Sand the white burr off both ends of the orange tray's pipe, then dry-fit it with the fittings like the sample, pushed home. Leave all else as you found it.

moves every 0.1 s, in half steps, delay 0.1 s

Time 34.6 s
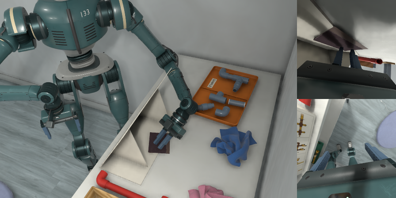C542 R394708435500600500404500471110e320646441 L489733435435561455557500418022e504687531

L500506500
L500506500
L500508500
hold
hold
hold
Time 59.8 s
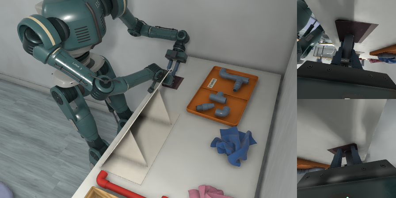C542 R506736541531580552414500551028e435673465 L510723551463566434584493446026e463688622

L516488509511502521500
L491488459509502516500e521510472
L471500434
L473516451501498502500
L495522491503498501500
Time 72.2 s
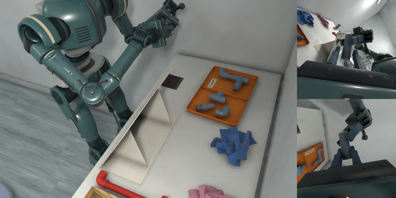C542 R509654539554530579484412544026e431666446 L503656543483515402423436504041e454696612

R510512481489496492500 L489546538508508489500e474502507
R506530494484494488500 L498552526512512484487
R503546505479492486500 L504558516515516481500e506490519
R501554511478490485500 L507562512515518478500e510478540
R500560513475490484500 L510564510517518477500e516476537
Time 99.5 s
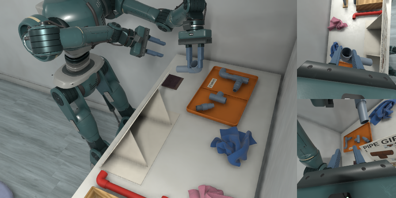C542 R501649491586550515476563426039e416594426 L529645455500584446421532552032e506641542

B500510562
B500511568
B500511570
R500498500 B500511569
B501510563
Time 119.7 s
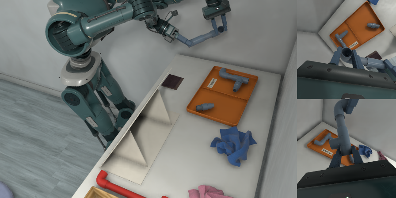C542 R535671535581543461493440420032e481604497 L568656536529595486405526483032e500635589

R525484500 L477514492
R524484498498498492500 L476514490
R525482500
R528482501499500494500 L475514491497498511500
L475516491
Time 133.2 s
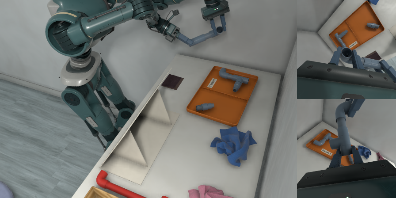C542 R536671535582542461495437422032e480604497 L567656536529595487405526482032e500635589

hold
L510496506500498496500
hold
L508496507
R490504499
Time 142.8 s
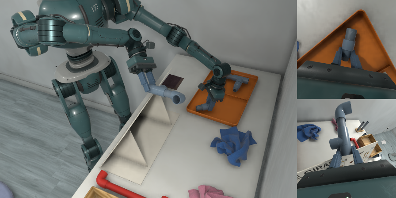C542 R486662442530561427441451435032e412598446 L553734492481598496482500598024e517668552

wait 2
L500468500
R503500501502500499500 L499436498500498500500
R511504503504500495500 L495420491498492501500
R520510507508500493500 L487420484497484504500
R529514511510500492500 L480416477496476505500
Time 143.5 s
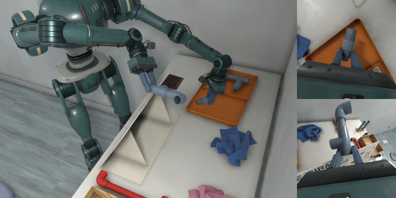C542 R489664442532562429440455434032e412600446 L551719490481598494476501597024e520665556

R536518512513502491500 L475414470496472505500
R542520514514502488500 L473412467494468506500
R545522516516502487500 L471412463494464506500
R546522518517502486500 L469412460494462506500
R546522518517502486500 L467412461494462506500e506484485
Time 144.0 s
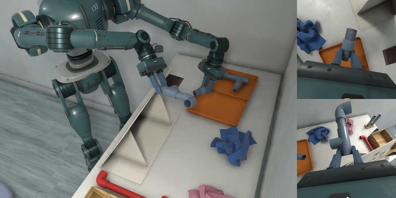C542 R500669446537568437435471430032e417607448 L544695481481596482447505585024e521662555

R545520516516502487500 L467418461494464506500e507482483
R539518513512500489500 L469426460494468506500e508478482
R529514511510500492500 L467442461496476505500e507476480
R519508506508500493500 L468460463497484504500e502484478
R509504504 L478480476
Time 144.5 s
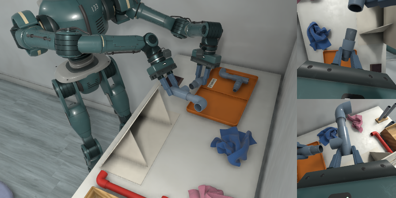C542 R509673449542571444432484428032e420612450 L536678472483595473428506569024e523657552

R503500501
L500498500
hold
hold
hold
hold
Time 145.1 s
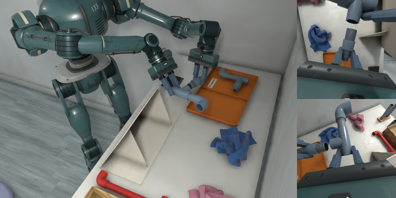C542 R509674449543571445432485428032e421613450 L534676470482595473427506568024e523657549

R502500504 L501500497
R505500504 L501500493
R506502506 L499500489
R506502506 L495498491
R505500504 L494498494
R503500505 L495500496
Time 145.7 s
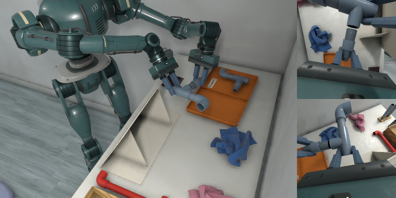C542 R511674451543571445432485428032e422613451 L534676468483595473427506568024e522656547

R505500509500498500500 L493500495
R507502512502496499500 L492498493498500501500
R507500512 L492498493
hold
hold
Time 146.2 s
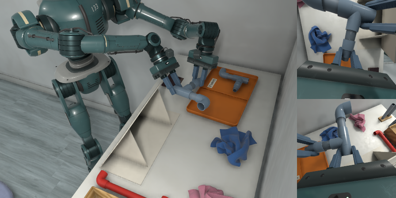C542 R511674451543572445432485428032e422614452 L533676467483595473426506567024e522656547

R508502519502492499500 L487498489496504502500
R512504526502490499500 L482496485
R514504529504488498500 L480496484495504503500
R515504533504486498500 L478494480
R515504531
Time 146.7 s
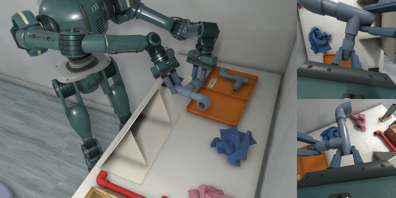C542 R512674453544571445433485427032e423614453 L532676466483595473427506568024e522657546

hold
L485496485
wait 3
R512502526 L482494485
R514504529 L481494483
R515504531 L478494480494502506500
R515504533 L477494478
R518504533504488500500 L477494478495502503500
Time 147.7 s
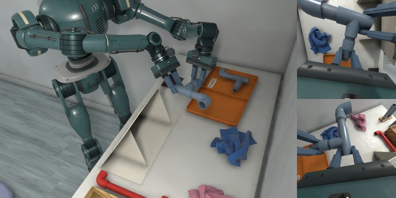C542 R512674453543571444432485428032e424614453 L532676466483595473427506568024e522656546

R519504535504486500500
R517504536506484499500 L474494478493504504500
R519506542506482499500 L470494475491506505500
R522506549508480498500 L466492471489506506500
R525506555508478498500 L462490468489506508500
R528506560510476497500 L458490466
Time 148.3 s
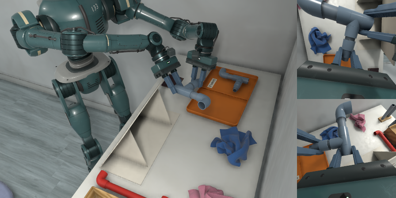C542 R512674453542571444432484428032e424614454 L532676466483595473427506568024e522656545

hold
hold
hold
R528508560509474495500 L458490464487508509500
hold
hold
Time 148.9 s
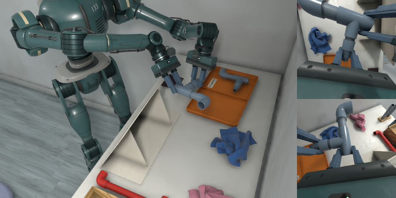C542 R512674453542571444432483428033e424614454 L532676466483595474427506569024e522656545

R530508559511474496500
hold
hold
hold
hold
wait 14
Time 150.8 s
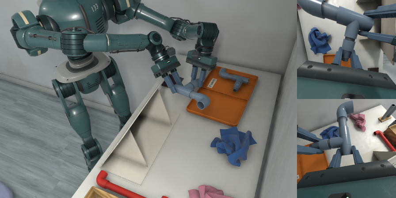C542 R512674454542571444433483428033e424614454 L532676466483595474427506569024e522656545

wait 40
R529508557 L460492465
hold
hold
L459490467
hold
hold
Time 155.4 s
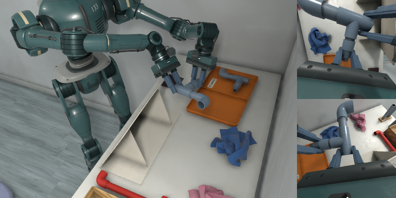C542 R512674454542571444433483428033e424614454 L532676466483595474428506569024e522656545

hold
hold
hold
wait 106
L460492465
R529508557511474494500 L458490464
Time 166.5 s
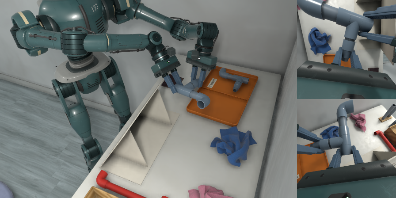C542 R512674454542571444433483428033e424614454 L531676466482595474428506569024e522656545

hold
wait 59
R530508559
hold
hold
hold
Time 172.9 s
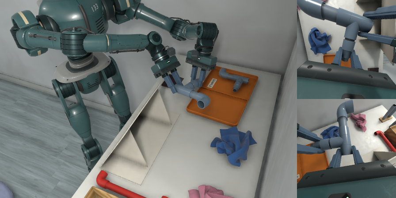C542 R513674454543571444433484427033e424614454 L531676466483595474428506569024e522656545

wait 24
R523504542510482497500 L470494473488504507500
R516502525507488496500 L479496482491502505500
R509502509504494498500 L492498493495500503500
R502500495501500497500 L501502502498498501500
R496500489502504499500 L506502506500498500500
R493498483500506500500 L509502509502500499500
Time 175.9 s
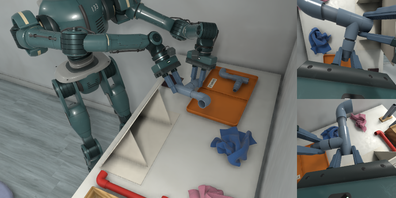C542 R513674454543571445432485428032e424614454 L531676466483595473426506567024e522656546

R493498483 L509502509502500499500
R493498483
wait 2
R496498489500504500500 L506500506
R497500495500502500514 L502500504
L502500504499502498500
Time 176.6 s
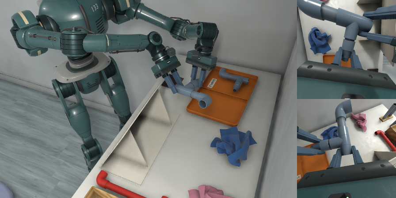C542 R513674453543572445433486428032e424614453 L531676466483595473426506567024e522656546

R498500496
hold
hold
hold
R492482518
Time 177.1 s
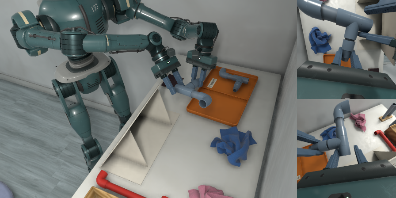C542 R512674453543572445432485428046e424614453 L532676466484595473426507567024e522656546

R482462535 L500504504501500502500
R478460535 L508518519503496501500
R479470525 L517532532503490501500
R484478516 L524546544504486503500
R485484510 L527556554505484504500
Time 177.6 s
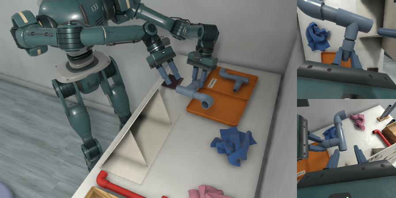C542 R508666460543571445432485428046e422607454 L535683472484595474422504563024e522659552

R486488503 L532564562506482503500
R487492500 L535570568508478502500
R486492499 L535572572508478502500
R486492499498500501500 L535574572508478502500
R487492498 L535574572508478502500
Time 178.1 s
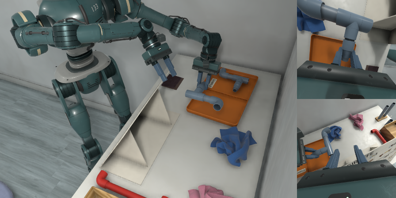C542 R504663460543571444432485428046e420605452 L544701490486596478412498547024e521664569

R488494500 L535572572508480502500
R487494498 L533572569506480503500
R487494498 L532572562506480503500
R490494499 L527570554506484503500
R493496499 L519566544505488502500
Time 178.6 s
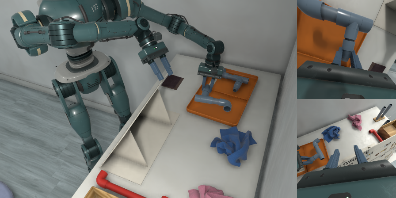C542 R501661460542571444432485429046e418603450 L552719507486597482405493531024e519666579

R496498500 L515560531503492501500
R496498500 L509552520502494499500
L505540509
L501528502
L499514498
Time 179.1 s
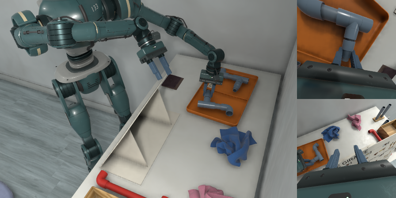C542 R500661460542571444432485428046e417603450 L555733513487598483404492525024e516669581

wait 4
L500500500500500500500
hold
hold
hold
L500500500500500500518
hold
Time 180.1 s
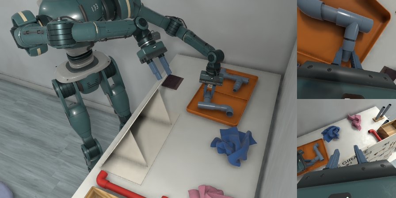C542 R500661460542571444432485429046e417603450 L555734512487598482404492525024e516670581

hold
hold
hold
hold
R500500500500500500540 L497464504503500501500
R500500500500500500540 L492424507
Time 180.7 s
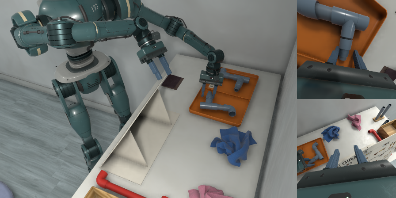C542 R500661460542571444432485429046e417603450 L555733512487598482404492525042e516670581

R500500500500500500540 L486402512
R500500500500500500540 L479400520501500502540
R500500500500500500540 L472400529499500503540
R500500500500500500536 L471406530498500501540
L478442519500500500540
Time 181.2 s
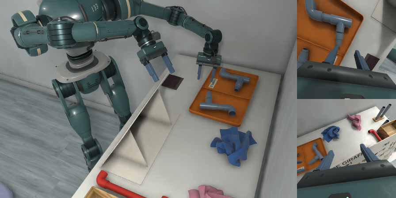C542 R500661460542571444432485429087e417603450 L549707518487598483404492525056e519660591

L490478508501500502540
L500498500501500502540
hold
hold
hold
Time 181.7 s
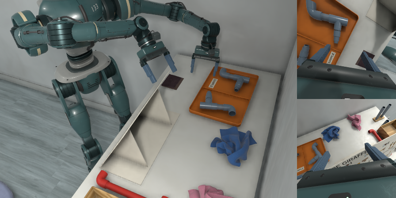C542 R500661460542571444432485429110e417603450 L547702519487598483404492525106e519655595

hold
hold
hold
hold
hold
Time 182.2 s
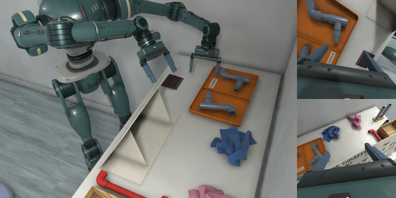C542 R500661460542571444432485429110e417603450 L547702519487598483404492525110e519655595

hold
hold
hold
hold
hold
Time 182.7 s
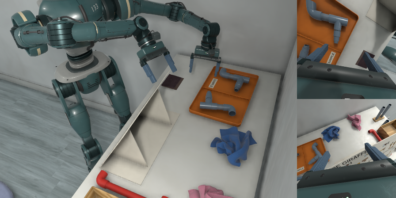C542 R500661460542571444432485429110e417603450 L547702519487598483404492525110e519655594

done
